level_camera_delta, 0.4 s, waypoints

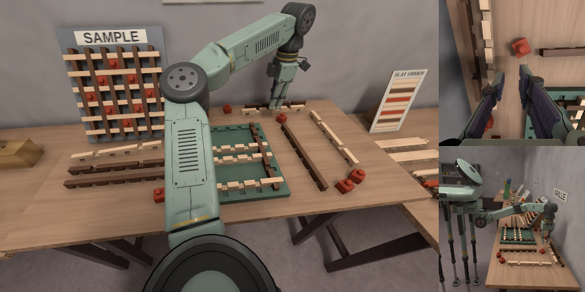R 202 337 540, 0 100 -2, 12 -2 -99, 23. Base. Head -7 47. Camera 417, 0 73 68, 100 0 0

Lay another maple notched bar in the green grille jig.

R523516544502500500500 B500500500 E499500
